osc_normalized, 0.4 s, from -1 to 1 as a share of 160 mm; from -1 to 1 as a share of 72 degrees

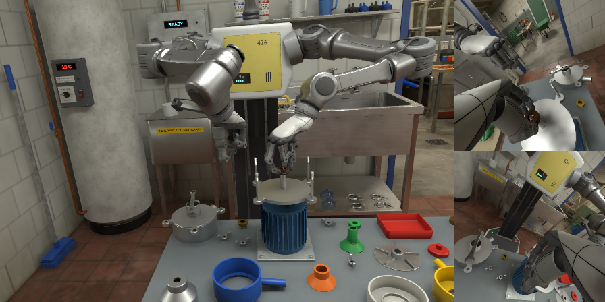R 655 -54 302, 0 -1 -100, -94 34 0, 1, tips 18 39 122, 19 64 123, 7 48 71, -11 45 62. L 592 87 252, 0 0 -100, -50 86 0, 26, tips 15 -32 134, 26 -73 135, 6 -75 135, -11 -47 60. Base. Camera 1456 42 602, -94 -12 -32, -10 99 -7

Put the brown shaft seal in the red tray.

[-0.002, -0.003, 0.001, 0.000, 0.000, 0.000, 1.00, 0.000, 0.000, 0.000, 0.000, 0.000, 0.000, 0.000, 0.000, 0.000, 0.000, 0.000, 0.000, -0.041, 0.205, 0.178, 0.003, -0.003, -0.019, 0.79, -0.004, 0.025, 0.010, 0.001, -0.012, 0.006, 0.001, -0.017, 0.008, 0.000, 0.000, 0.000, 0.000, 0.000, 0.000]
